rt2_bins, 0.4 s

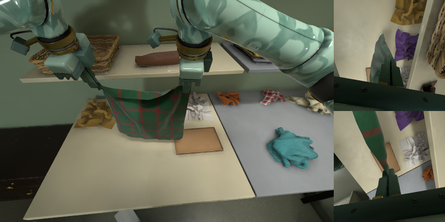R 454 -17 1182, 26 0 -97, 97 1 26, 2. L 448 264 1185, 27 0 -96, 96 0 27, 2. Base. Head 6 46. Camera 135 8 1409, 69 7 -72, 10 -99 0

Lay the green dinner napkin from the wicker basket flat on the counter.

0 128 128 128 128 128 128 247 128 128 128 128 128 128 248 128 128 152 128 128
